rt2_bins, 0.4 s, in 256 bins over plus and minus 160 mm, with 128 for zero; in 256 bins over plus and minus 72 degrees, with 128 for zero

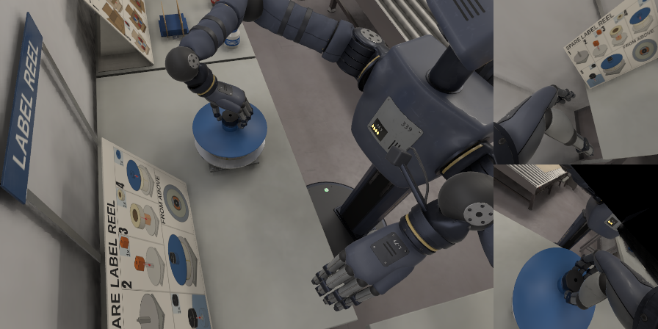R 446 -249 150, -1 1 -100, -93 38 1, 42, tips 16 19 125, 21 76 126, 4 75 126, -13 72 122, -28 74 109. L 456 232 284, 0 0 -100, -100 0 0, 96, tips 15 12 123, 21 -106 124, 4 -106 125, -13 -107 122, -28 -104 102. Base. Camera 702 268 833, -28 -45 -85, -89 45 6

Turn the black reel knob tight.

0 127 128 128 128 127 69 191 130 148 120 128 115 125 128 120 126 128 125 128 128 125 128 128 128 128 128 128 128 0 128 128 128 128 128 128 128 128 128 128 128 128 128 128 128 128 128 128
